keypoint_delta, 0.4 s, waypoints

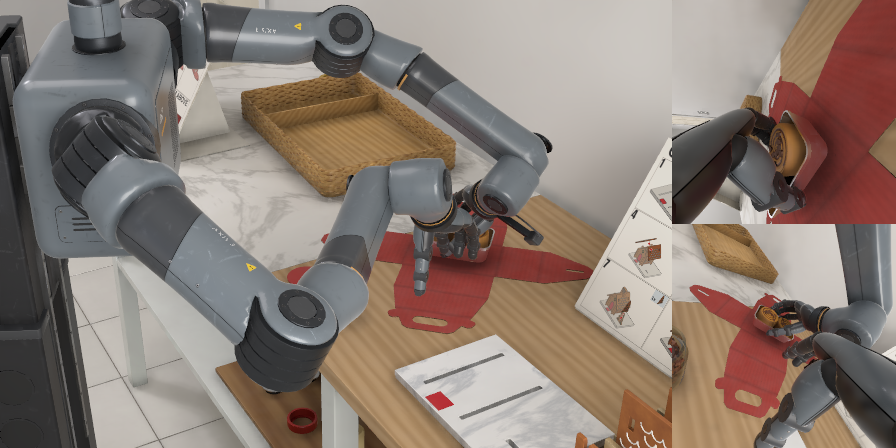R 144 790 1293, 1 100 4, 47 -4 88, 96, tips 17 -13 122, 29 106 123, 6 107 125, -18 107 121. L 196 867 1511, -55 81 20, -31 2 -95, 64, tips 16 -6 124, 27 -86 125, 6 -88 125, -16 -86 121. Base. Camera 902, 0 48 87, 100 1 0

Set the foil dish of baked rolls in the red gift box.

R500500500t500500500i500500500m500500500r500500500 L500506500504499514495500486t500487500i500506500m500504499r500502500 B500500500
